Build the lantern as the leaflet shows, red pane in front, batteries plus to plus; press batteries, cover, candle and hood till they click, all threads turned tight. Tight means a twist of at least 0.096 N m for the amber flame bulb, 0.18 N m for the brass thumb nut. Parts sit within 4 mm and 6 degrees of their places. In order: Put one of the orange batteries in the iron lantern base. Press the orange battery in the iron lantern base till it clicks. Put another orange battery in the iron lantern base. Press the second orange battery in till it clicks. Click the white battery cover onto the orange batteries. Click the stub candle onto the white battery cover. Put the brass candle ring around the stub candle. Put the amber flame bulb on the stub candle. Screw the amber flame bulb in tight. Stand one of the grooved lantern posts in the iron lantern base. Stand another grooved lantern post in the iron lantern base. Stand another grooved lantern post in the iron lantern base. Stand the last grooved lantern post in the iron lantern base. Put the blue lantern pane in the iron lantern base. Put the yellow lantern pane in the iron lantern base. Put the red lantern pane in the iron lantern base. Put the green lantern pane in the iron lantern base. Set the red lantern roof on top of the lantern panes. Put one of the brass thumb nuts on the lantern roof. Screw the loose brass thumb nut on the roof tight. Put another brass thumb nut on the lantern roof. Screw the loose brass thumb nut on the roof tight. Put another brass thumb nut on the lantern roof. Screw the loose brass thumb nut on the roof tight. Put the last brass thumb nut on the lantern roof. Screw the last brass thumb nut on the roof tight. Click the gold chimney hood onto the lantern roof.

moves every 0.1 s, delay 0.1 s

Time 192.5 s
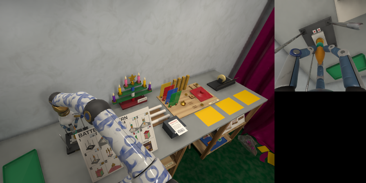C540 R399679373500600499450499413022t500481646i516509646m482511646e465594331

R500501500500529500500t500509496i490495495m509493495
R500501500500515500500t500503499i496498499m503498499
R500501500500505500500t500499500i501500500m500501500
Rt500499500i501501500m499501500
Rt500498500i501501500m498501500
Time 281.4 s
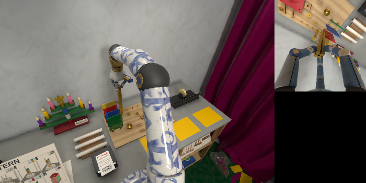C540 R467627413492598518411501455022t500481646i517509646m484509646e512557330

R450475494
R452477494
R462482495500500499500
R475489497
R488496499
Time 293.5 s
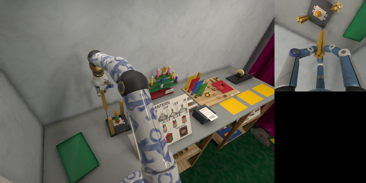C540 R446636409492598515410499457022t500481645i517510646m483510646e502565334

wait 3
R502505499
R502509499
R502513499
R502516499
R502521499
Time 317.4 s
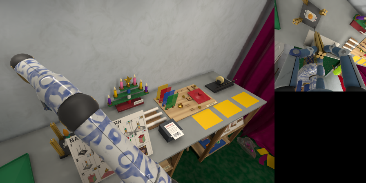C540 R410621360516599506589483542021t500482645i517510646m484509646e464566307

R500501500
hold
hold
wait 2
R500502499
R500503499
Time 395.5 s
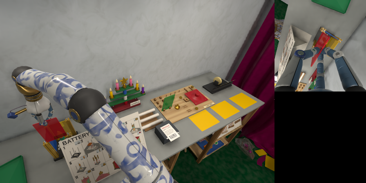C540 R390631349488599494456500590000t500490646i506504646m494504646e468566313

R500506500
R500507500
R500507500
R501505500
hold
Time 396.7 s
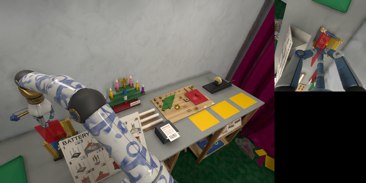C540 R390635349488599494456500590000t500490646i506504646m494504646e468567313

R500524500
R500528500
R500530500
R500531500
R500531500
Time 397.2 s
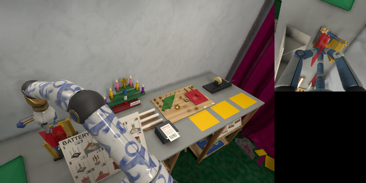C540 R389648349488599494457501590000t500490646i506504646m494504646e466569314

R500530500
R500530500
R500527500
R500524500
R500517500
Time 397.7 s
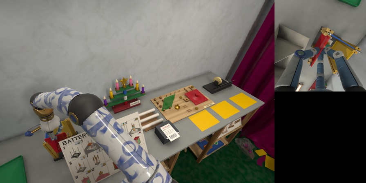C540 R389663349488599493457501590000t500490646i506504646m494504646e464574317

R500512500
R500508500
R500506500
hold
hold
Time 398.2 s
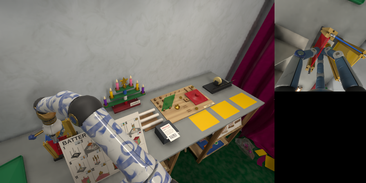C540 R389669349488599494457501590000t500490646i506504646m494504646e463577317

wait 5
R499500499
hold
hold
Rt500509495i489493493m511493493
Rt500503499i496498498m504498498
Rt500499500i501500500m499500500
Rt500499500i501501500m499501500
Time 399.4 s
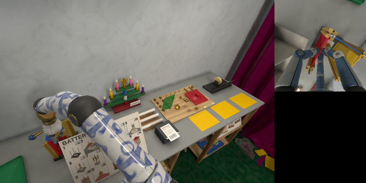C540 R389669349488599494457500590001t500489647i506504646m493504646e463577317

Rt500498499i502501499m499501499
Rt500498499i502501499m498501499
Rt500496500i506503500m496502500
Ri507503501m495502501
Ri505502501
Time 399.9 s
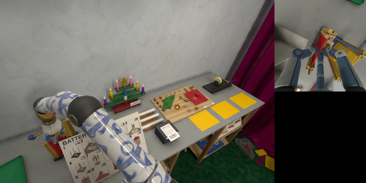C540 R389669349488599494457500590010t500485646i510507646m490507646e463577317

hold
R500499500
R500488500m499500500
R502474501
R508463504
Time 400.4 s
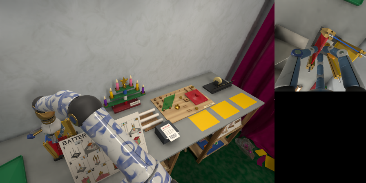C540 R389666349488599494457500590015t500484647i513508646m487508647e463576317

R516460508t500499500i502500500m498501500
R529473516500500500500
R541489522
R548499526
R548503526
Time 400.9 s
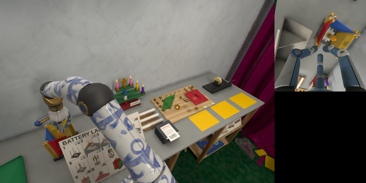C540 R403652357487599494457500590018t500483647i515508646m485509647e473564317

R548504526500500500500
R548504526
R548504525500499500500
R547505526
R547505526
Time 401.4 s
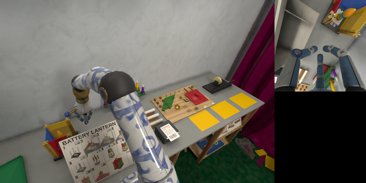C540 R429653371486599495456499590018t500483647i515508646m485509647e487558321

R548504526
R548504525
R548505525501500500500
R547505526
R547504526
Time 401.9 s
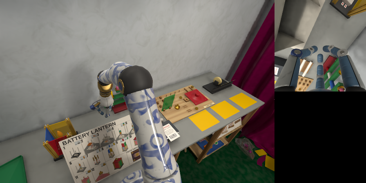C540 R454655386486599495456498590018t500483647i515508646m485509647e499557326

R548504526500499500500
R548504526
R547505525
R547505526
R547504526
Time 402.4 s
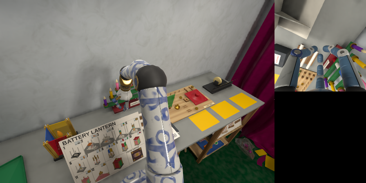C540 R480657400486599495455498589018t500483647i515508646m485509647e510560332

R548505526501500500500
R548505526
R547504526501499500500
R547504526
R547505526
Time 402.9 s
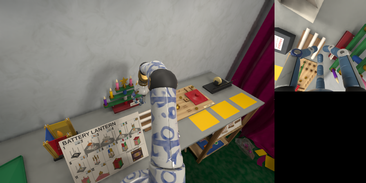C540 R505659414486599496454497589018t500483647i515508646m485509647e521567340

R547505526
R545505525501500500500
R536504520
R524503513
R511502506
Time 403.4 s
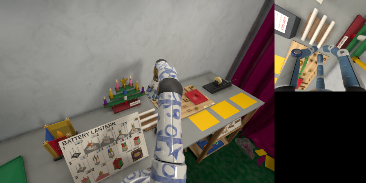C540 R527661426485599496454497589018t500483647i515508646m485509647e531582348

hold
hold
hold
B500498500
B500490500
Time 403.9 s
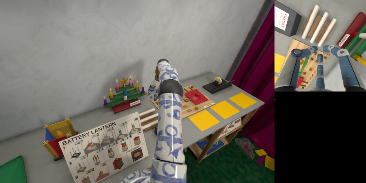C540 R529661427486599497454496589018t500483647i515508646m485509647e532585349

B499478500
R502502501 B498468500
B498461500
B498456500
B498455500
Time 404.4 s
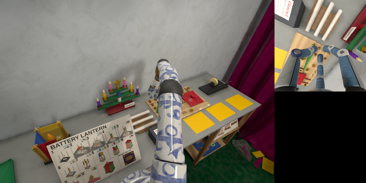C540 R529661427486599497454496589018t500483647i515508646m485509647e530585349

B498457500
B498462501
B499470501
B499481500
B500492500
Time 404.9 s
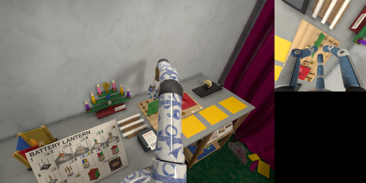C540 R529661427486599497454496589018t500483647i515508646m485509647e531585349

hold
hold
hold
hold
hold
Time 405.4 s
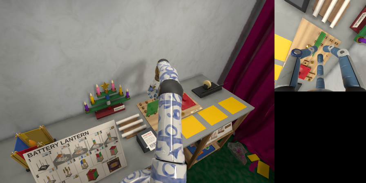C540 R529661427486599497454496589018t500483647i515508646m485509647e532585349

R499505502
R499509505
R499508504
R500504501
hold
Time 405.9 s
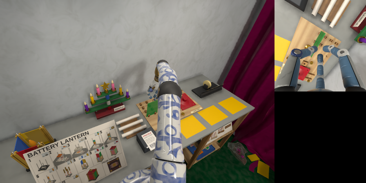C540 R529663428486599496454497589018t500483647i515508646m485509647e532588351

hold
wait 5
R501501501
hold
hold
hold
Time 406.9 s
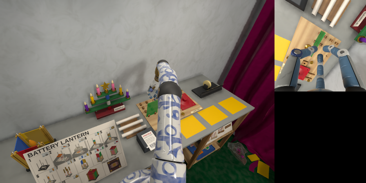C540 R529663429486599497454496589018t500483647i515508646m485509647e532588351

R500511498501500500500
R501520496502501500500
R501521497
R500518499501500501500
R500515500
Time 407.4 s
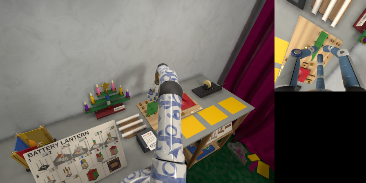C540 R529669428486599498455495589018t500483647i515508646m485509647e533587350

R500509500
hold
hold
Rt500503500i498499500m502499500
Rt500505500i496498500m504498500
Rt500505500i496498500
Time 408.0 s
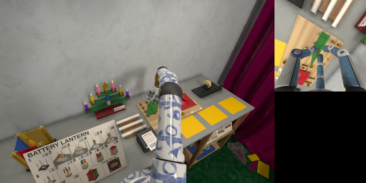C540 R529673428485599499455494589018t500483647i515508646m485509647e533589351

Rt500505500i496498500m505497500
Rt500505500i496498500m505497500
Rt500505500i496498500m505497500
Rt500500499i495497500m501499500
Rt500499499i495497499
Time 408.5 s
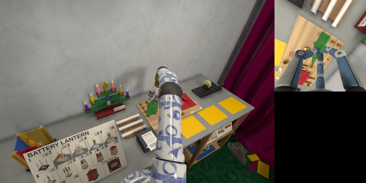C540 R529673428485599499455494589006t500490647i510506647m491506647e533589351

Ri494496499
Rt500506498i496497497m506496497
Rt500510497i493495495m510494495
Rt500512495i490494492m513493492
hold
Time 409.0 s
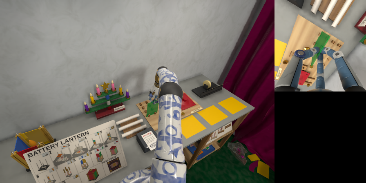C540 R529673428485599499455494589002t500490647i506505647m493505647e533589351

hold
R500495499t500513493i487490490m514490490
R499487499i486490490m515490490
R495472497500502500500t500514493
R487462494499504500500
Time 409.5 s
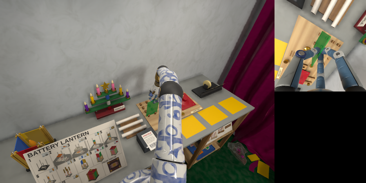C540 R529670428485599499455494589000t500491647i506505646m494505646e533587350

R472466487499509500500
R458477482499514500500
R451484478499516500500
R450485477499517500500
R450486478498517501500
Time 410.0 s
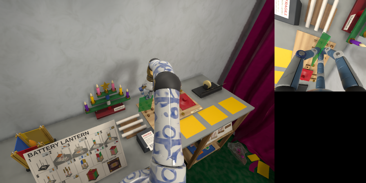C540 R513655421485599501472495596000t500491647i506505646m494505646e525570342

R450486478498517501500
R450486478498516500500
R450485478499516500500
R450485478499517501500t500514492
R450486478499517501500
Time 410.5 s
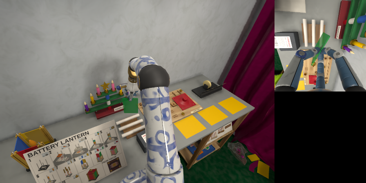C540 R486647409485599504503497600000t500491647i506505646m495505646e511558331

R450486478498516500500m514490490
R450486478498516500500
R450486478499516501500
R450486478499516501500
R450486478499517500500
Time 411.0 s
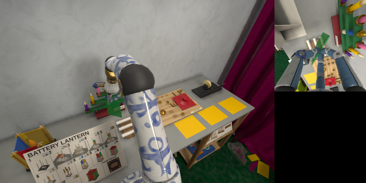C540 R459639397486599506533499594000t500491647i506505646m495505646e499553322

R450486479499517500500
R450486478499516501500
R450486478499516501500
R450486478499517501500
R449486479499517501500
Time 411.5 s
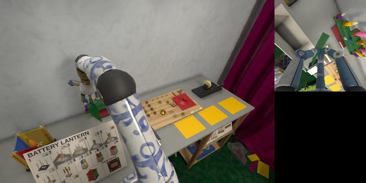C540 R432631384487599508560501580000t500491647i506505646m495505646e486554315

R450486479499516500500
R450487478499516500500
R450487478500517501500
R451487479500516501500
R462490484499512501500
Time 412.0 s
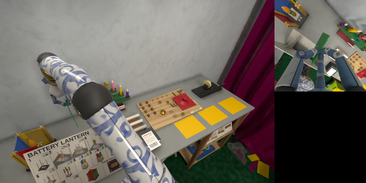C540 R405623372489599510582503557000t500491647i506505646m495505646e471562311

R475494490499508501500
R488497496500504500500
hold
hold
R501501500500500501500
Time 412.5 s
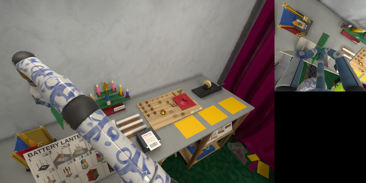C540 R393620367491599511589503546000t500491647i506505646m495505646e462572312

hold
hold
hold
R501501500 B501506500
B502517500
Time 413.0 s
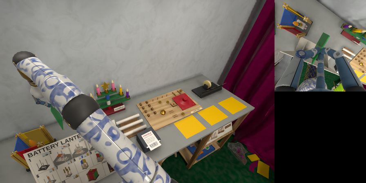C540 R393620367490599511589504546000t500491647i506505646m495505646e463571312

B503528500
B503536500
B504541500
B504543500
B504540500
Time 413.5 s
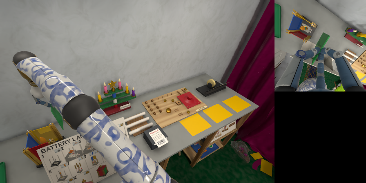C540 R393620367490599511589504546000t500491647i506505646m495505646e463571312

B503533500
B502523500
B501512500
hold
hold
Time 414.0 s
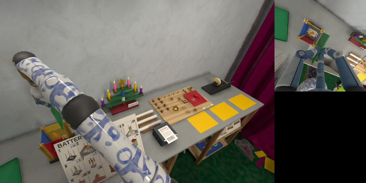C540 R393620367490599511589504546000t500491647i506505646m495505646e463571312

hold
hold
R502513496500502501500
R505523493501504502500
R504517494
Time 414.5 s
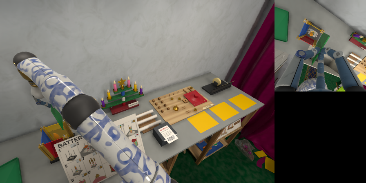C540 R393622367490599511589504545000t500491647i506505646m495505646e464569310

R502505497
hold
hold
hold
R500501500
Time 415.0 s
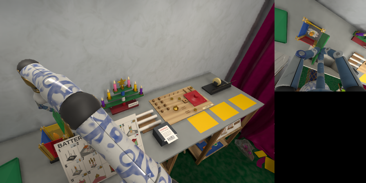C540 R394626365489599512590505543000t500491647i506505646m495505646e465565308

hold
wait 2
R500502500
R499503499
R498504498501501500500
R499505498
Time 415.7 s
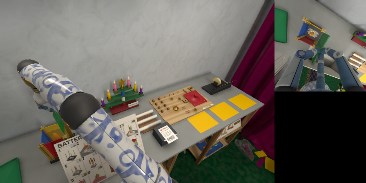C540 R394626365489599512590505543000t500491647i506505646m495505646e465566307

R500504499
R500504500
R500504500
R500504500
R500504500
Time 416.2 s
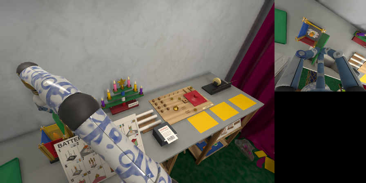C540 R393628365489599513591505542000t500491647i506505646m495505646e465566307

R500505500
R500506500
R501506500
R501507500
R501507500
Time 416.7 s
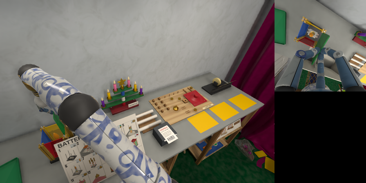C540 R393631365489599513591505542000t500491647i506505646m495505646e465566307

R500506500
R500505500
R500504500
hold
hold
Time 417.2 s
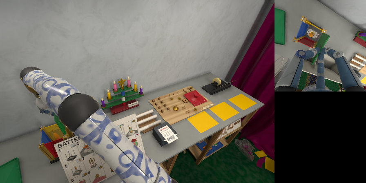C540 R393633365489599513591505542000t500491647i506505646m495505646e464566307

hold
hold
R501506499
R501511499
R500518499500499501500
R500524499
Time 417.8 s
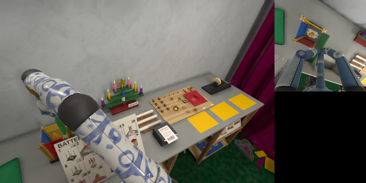C540 R393636365489599513591505542000t500491647i506505646m495505646e464566307

R500528500
R500530500
R500531500
R500531500
R501531500
